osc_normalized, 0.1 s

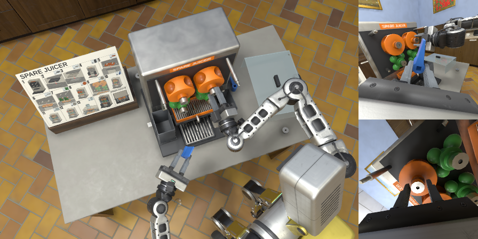R 534 -109 386, 93 -38 1, 15 34 -93, 42. L 436 132 350, 36 -93 0, -86 -33 -38, 26. Base. Camera 273 300 1430, 25 -22 -95, -67 -75 0

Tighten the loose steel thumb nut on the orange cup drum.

[-0.001, -0.004, 0.000, -0.033, 0.009, -0.001, 0.97, 0.000, 0.000, 0.000, 0.000, 0.000, 0.000, 0.97, 0.000, 0.000, 0.000]
